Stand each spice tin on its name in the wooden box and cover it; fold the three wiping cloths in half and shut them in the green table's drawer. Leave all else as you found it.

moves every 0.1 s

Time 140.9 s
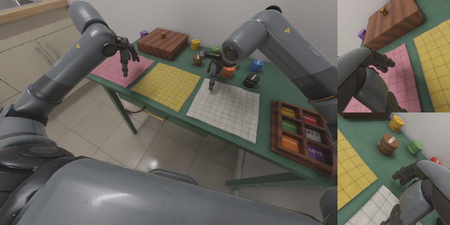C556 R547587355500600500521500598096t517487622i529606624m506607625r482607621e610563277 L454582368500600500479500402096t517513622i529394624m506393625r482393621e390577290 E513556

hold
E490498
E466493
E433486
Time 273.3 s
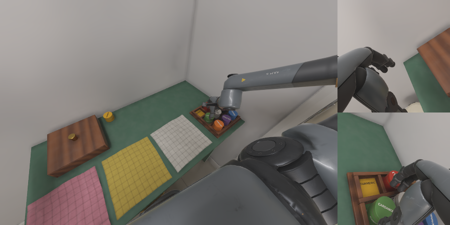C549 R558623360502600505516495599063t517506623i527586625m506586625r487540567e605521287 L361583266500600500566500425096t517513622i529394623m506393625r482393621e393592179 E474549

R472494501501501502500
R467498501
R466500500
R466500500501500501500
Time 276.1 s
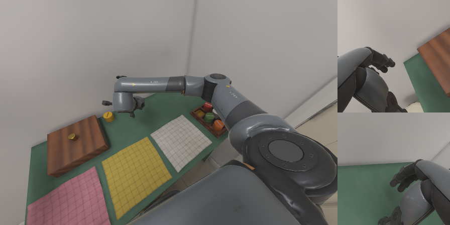C549 R451622360488599512524491597063t517506623i527586625m506586625r487540567e541567336 L361584266500600500566500425096t517513622i529394623m506393625r482393621e393592179 E474549

R466500500501501502500
R466500499
R466499500501500501500e465493494
R466499500501500502500e467491493
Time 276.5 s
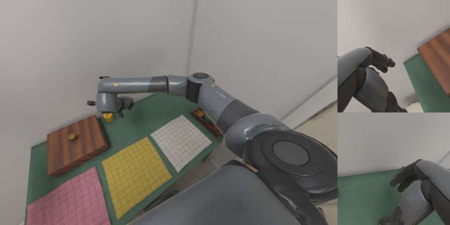C549 R435622360487598513525490596063t517506623i527586625m506586625r487540567e526565334 L361583266500600500566500425096t517513622i529394623m506393625r482393621e393592179 E474549

R466499500501501502500
R466500500501501502500
R466500500
R466500500501500502500
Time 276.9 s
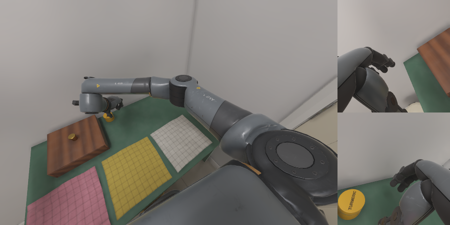C549 R420622360485598514526490596063t517506623i527586625m506586625r487540567e511564328 L361583266500600500566500425096t517513622i529394623m506393625r482393621e393592179 E474549

R466500500e466493481
R469503501501501502500e466491479
R473507502e469494477
R481513505501500501500
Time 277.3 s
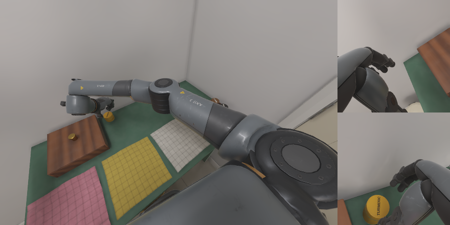C549 R407625360483597515527490596063t517506623i527586625m506586625r487540567e497561319 L361583266500600500566500425096t517513622i529394623m506393625r482393621e394592179 E474549

R489517507
R495517506
R498512504
R499506502
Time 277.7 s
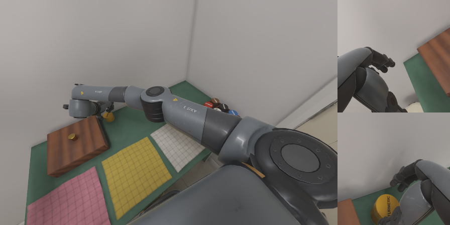C549 R405631362483597515527490596063t517506623i527586625m506586625r487540567e491564313 L361584266500600500566500425096t517513622i529394623m506393625r482393621e393592179 E474549

R500502501
hold
hold
R500506501
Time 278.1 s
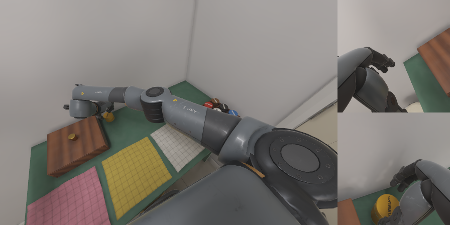C549 R405631363483597516527490596063t517506623i527586625m506586625r487540567e491564312 L360584266500600500566500425096t517513622i529394623m506393625r482393621e393592179 E474549

R500513501
R500516500
R500514500
R501508500
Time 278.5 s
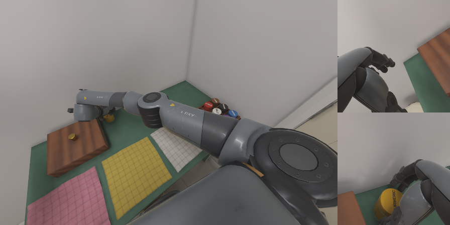C549 R405638363483597515527490596063t517506623i527586625m506586625r487540567e489567309 L361584266500600500566500425096t517513622i529394623m506393625r482393621e394592179 E474549

hold
hold
Rt500504500i500497500m500497500
R500500500t500510500i499492500m500492500
Rt500513500i499488500m500488500
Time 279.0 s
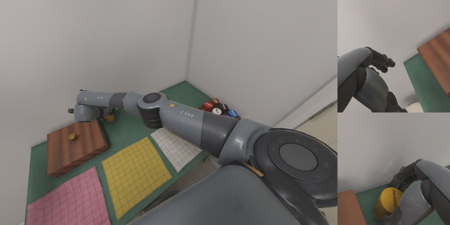C549 R405638363483597516527490596057t517510623i527583625m506584625r487540567e489567309 L361584266500600500566500425096t517513622i529394623m506393625r482393621e393592179 E474549

Rt500502500i500497500m500495500
Rt500503500i500501500m500500499r500500499
Rt501511499i500498500m500498499r500500497
Rt501519497i500493499m500494498
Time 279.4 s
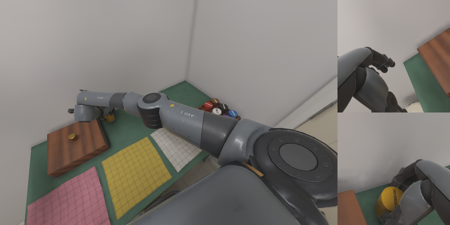C549 R405638363483597516527490596047t517516623i526579625m506580624r487540565e489567309 L361584266500600500566500425096t517513622i529394623m506393625r482393621e393592179 E474549

Rm500492498r500500497
Rt501519497i499488499m500488498r500500497
Rr500500497
Rr500500497
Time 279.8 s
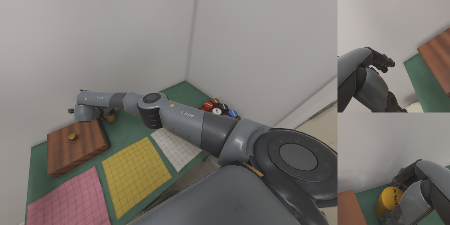C549 R405638363483597516527490596045t517516624i526577625m506578624r487540561e489567309 L361584266500600500566500425096t517513622i529394623m506393625r482393621e393592179 E474549

Ri499490498r500500497
hold
R500499500r500501497
R501495499
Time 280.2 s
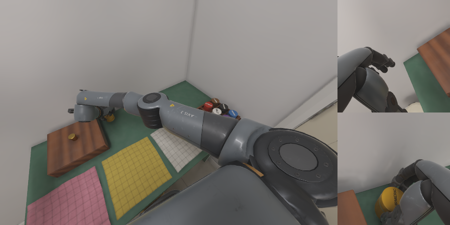C549 R405638363483597515527490596045t517516624i526577625m506578625r487541558e489567309 L361584266500600500566500425096t517513622i529394623m506393625r482393621e394592179 E474549

R502489498
R503482497r500501499
R504475496
R505470496
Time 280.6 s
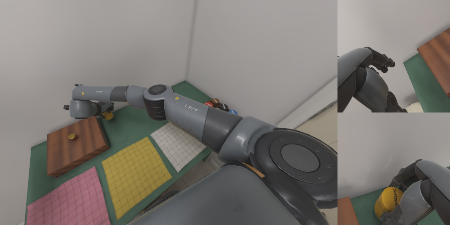C549 R406629361483597516527489596045t517516624i526577625m506578625r487542557e493564314 L361584266500600500566500425096t517513622i529394623m506393625r482393621e393592179 E474549

R507469495
R513476497
R521485499500499500500
R529493502
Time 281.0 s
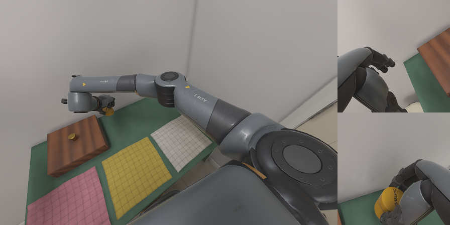C549 R413619361482597516526489596045t517516624i526577625m506578625r487542557e501558323 L361584266501600500566500425096t517513622i529394623m506393625r482393621e394592179 E474549

R535499503499499500500
R536501503499498500500e536501520
R535500503
R535500503500499499500
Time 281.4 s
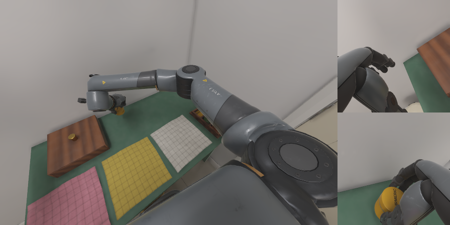C549 R428620362481597515524489596045t517516624i526577625m506578625r487542557e517557332 L360584266500600500566500425096t517513622i529394623m506393625r482393621e393592179 E474549

R535500503500499499500
R536500503499499500500
R536500503499498500500
R535500503
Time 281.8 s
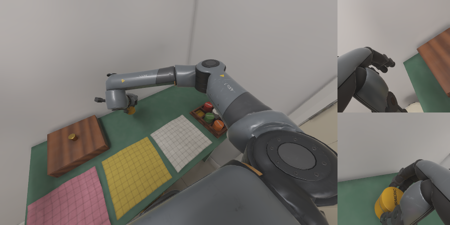C549 R444620363481597515522490597045t517516624i526577625m506578625r487542557e533555336 L360584266500600500566500425096t517513622i529394623m506393625r482393621e394592179 E474549

R535500503500499499500
R535500503500499499500
R534500503500498500500
R535500503
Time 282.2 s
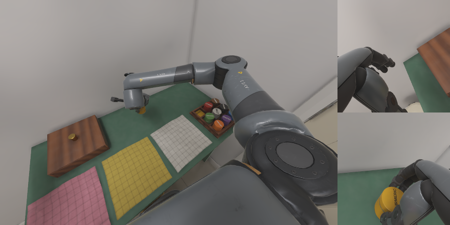C549 R460620365481597515520489597045t517516624i526577625m506578625r487542557e548552337 L361584266501600500566500425096t517513622i529394623m506393625r482393621e394592179 E474549

R536500503
R535500503499499500500
R534500503500498499500
R535500503500498499500
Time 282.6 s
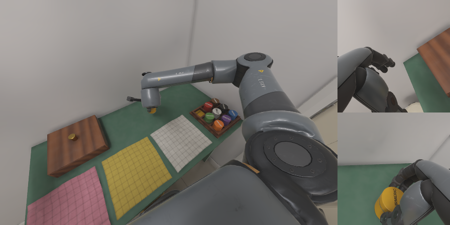C549 R475620366481597514517489598045t517516624i526577625m506578625r487542557e563549335 L361584266500600500566500425096t517513622i529394623m506393625r482393621e394592179 E474549

R535499503
R535499503500499500500
R535500503500499500500
R535500503499498500500
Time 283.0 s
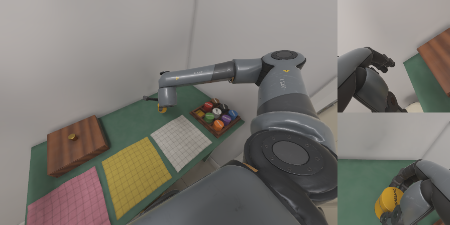C549 R491620368481597514516489598045t517516624i526577625m506578625r487542557e578545329 L360584266500600500566500425096t517513622i529394623m506393625r482393621e393592179 E474549

R535499503
R535500503500499500500
R535500503500499500500
R535500503500499500500
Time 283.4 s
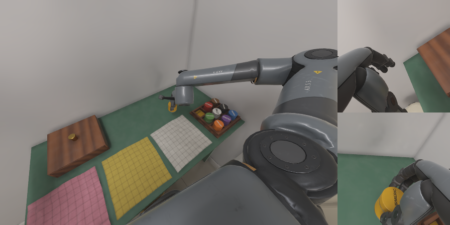C549 R506620369480597513513490599045t517516624i526577625m506578625r487542557e591541320 L360584266500600500566500425096t517513622i529394623m506393625r482393621e394592179 E474549

R535500502500499500500
R535500503500498500500
R535500503
R535499503500499500500
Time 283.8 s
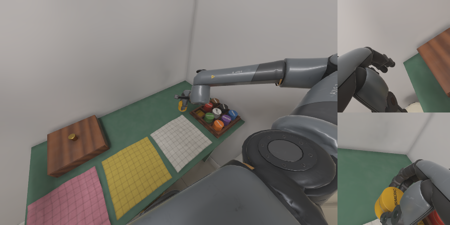C549 R522620370480597513511489599045t517516624i526577625m506578625r487542557e600537308 L360584266500600500566500425096t517513622i529394623m506393625r482393621e393592179 E474549

R536499503500499500500
R535500503500498500500
R535500503
R535500503500499500500
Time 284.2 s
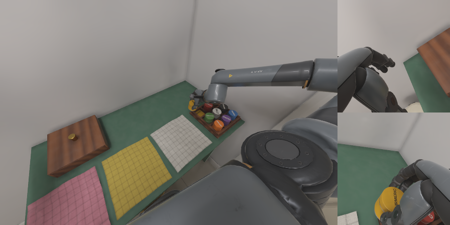C549 R538620372480597512509489599045t517516624i526577625m506578625r487542557e606532297 L360584266500600500566500425096t517513622i529394623m506393625r482393621e393592179 E474549

R534501503500499500500
R530505503500499500500
R525510503500499500500
R516517503
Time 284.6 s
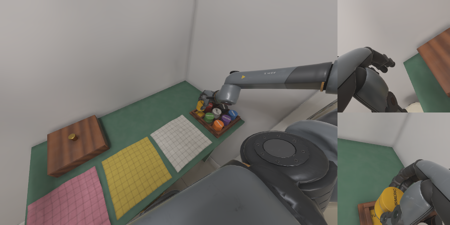C549 R550623373480597512507489599045t517516624i526577625m506578625r487542557e608529290 L360584266500600500566500425096t517513622i529394623m506393625r482393621e393592179 E474549

R508521502t502520496m500490498r500501500
R503519502
R502513501
R501507500
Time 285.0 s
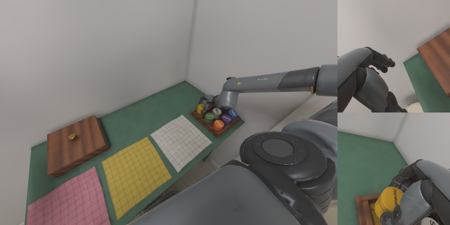C549 R551631374480597512507490599045t517516624i526577625m506578625r486543557e608531294 L361584266500600500566500425096t517513622i529394623m506393625r482393621e394592179 E474549

hold
hold
hold
R499499500
R498500500
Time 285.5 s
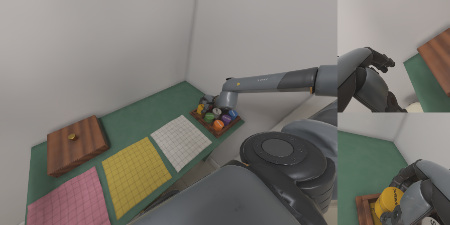C549 R551631374480597512507489599045t517516624i526577625m506578625r486543557e608532294 L360584266500600500566500425096t517513622i529394623m506393625r482393621e393592179 E474549

hold
R499502500
R499503500
R500504499
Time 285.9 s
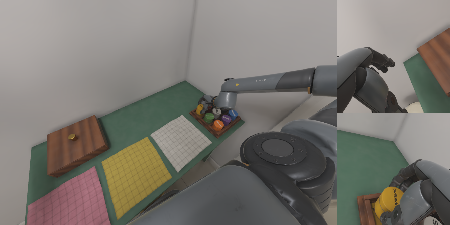C549 R551632374480597512507489599045t517516624i526577625m506578625r486543557e607532295 L360584266500600500566500425096t517513622i529394623m506393625r482393621e393592179 E474549

R500503499
R500503500
R500503500
R500504500
